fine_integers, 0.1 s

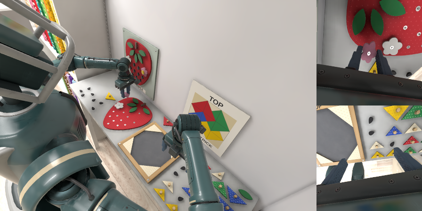R 369 -288 169, 1 0 -100, 8 -100 0, 110. L 479 237 66, 0 1 -100, -99 -17 0, 32. Base. Camera 79 -434 742, 52 49 -70, 75 -66 9
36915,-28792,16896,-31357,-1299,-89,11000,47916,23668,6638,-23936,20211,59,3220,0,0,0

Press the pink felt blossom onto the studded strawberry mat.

36904,-28805,16883,-31354,-1300,-93,11000,46626,17357,6602,-25523,18171,77,2300,-15,3,1
